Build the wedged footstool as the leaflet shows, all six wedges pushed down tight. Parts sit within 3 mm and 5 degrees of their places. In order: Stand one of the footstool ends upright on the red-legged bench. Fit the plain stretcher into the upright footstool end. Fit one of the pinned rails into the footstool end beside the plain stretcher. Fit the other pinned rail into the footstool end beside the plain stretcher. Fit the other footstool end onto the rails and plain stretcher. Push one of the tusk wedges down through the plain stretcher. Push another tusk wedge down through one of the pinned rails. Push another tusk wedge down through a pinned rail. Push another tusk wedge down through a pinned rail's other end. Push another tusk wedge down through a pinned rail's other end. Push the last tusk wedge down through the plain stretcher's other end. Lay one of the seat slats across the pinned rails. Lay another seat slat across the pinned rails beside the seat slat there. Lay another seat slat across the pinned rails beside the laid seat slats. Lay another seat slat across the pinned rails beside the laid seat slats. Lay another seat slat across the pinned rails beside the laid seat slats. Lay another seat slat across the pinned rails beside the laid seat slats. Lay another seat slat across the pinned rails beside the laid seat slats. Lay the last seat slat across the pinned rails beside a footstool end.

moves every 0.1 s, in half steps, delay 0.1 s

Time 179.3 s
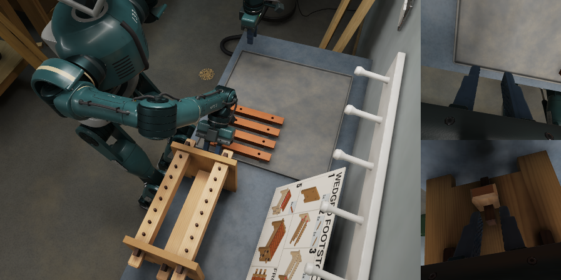C559 R479740368474571434593500463024e457657357 L520722487500600501462501408030e485674551

R509480520501502499500
R517464537503506497500
R523466545506522489500
R526478545508538480500
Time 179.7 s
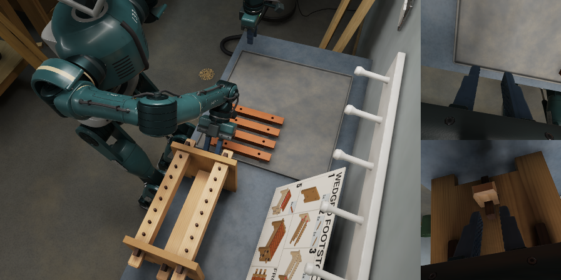C559 R482735373473572436592499460024e457655360 L520722487500600501462501408030e485674551

R527490541511548474500e503498508
R527494541511552472518
R529496539511552472500
R529496539512552473500
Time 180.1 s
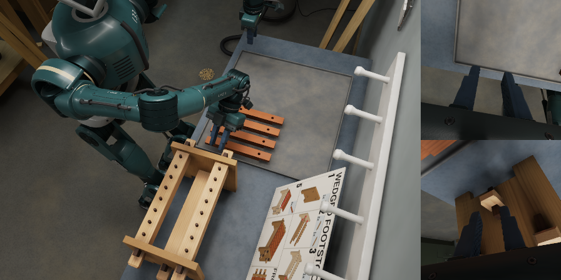C559 R487732382468582452571487431033e458655361 L520722487500600501462501408030e485674551

R530496538512552473500
R530496538511552472500e496496493
R531496536511552472500e494494492
R531496534512552473500e494492492
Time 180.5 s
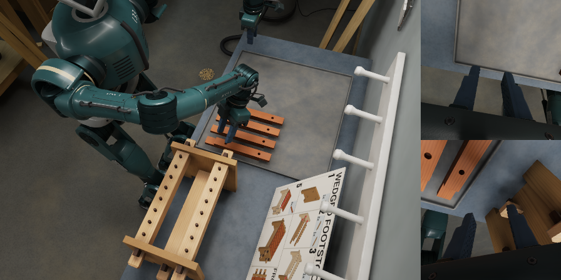C559 R494732390471591471537483409042e457655359 L520722487500600501462501408030e485674551

R529504528512552473500
R524514518511552472500
R520524505511552472500
R515534493511550472500
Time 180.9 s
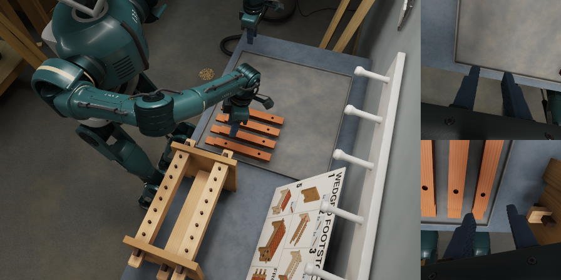C559 R499733396483598489496488401042e455655355 L520722487500600501462500408030e485674551

R510542484512548473500e476502456
R505542480513544476500e476502459
R503526486507526484500e484504473
R500510494503510494500
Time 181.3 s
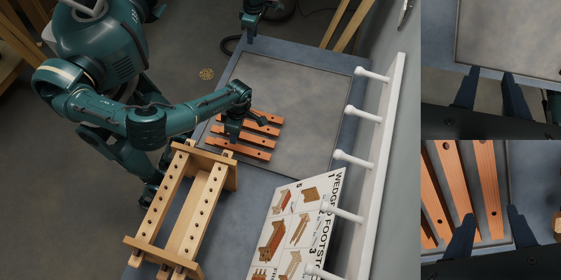C559 R501741392499600500463500407042e451656347 L520722487500600501462500408030e485674551

hold
hold
R510524496
R517546494499500501500
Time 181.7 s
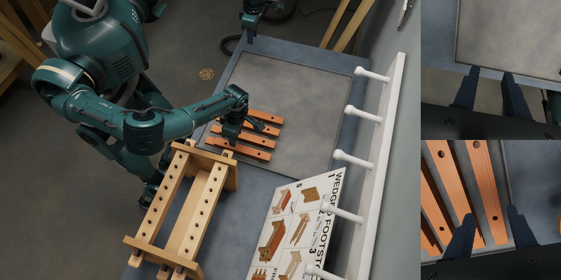C559 R501742392500600500461500408042e450656347 L520722487500600501462501408030e485674551

R517554494
R513546496
R506538497
R504530499
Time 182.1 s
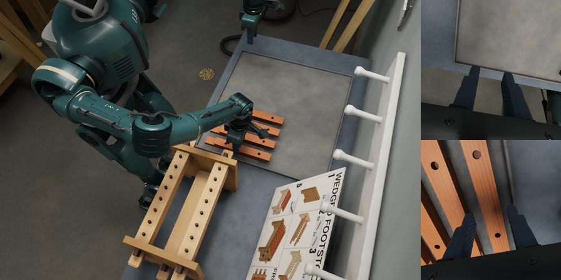C559 R505753391500600500461500408042e454664349 L520722487500600501462501408030e485674551

R503518500
R500506500
hold
R500498500500500500460
